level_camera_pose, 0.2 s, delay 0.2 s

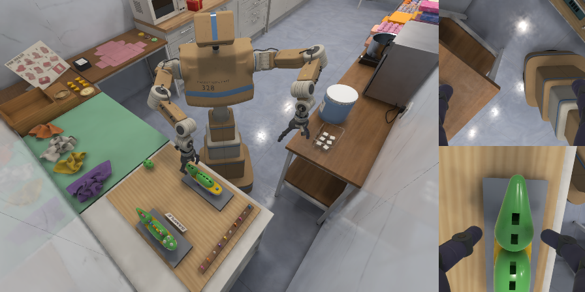R -216 967 613, -3 100 2, 65 0 76, 64, tips 0 -41 146, 0 40 146. L 334 874 712, 0 100 0, -100 0 -8, 126, tips 0 75 146, 0 -74 147. Base. Camera 1915, -5 79 61, 100 7 0
R446742403497600502565500576064t500500500i500500500 L583718428500600500400500492126t500500500i500500500 B500500500

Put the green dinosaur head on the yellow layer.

R425738410498600502557499582064
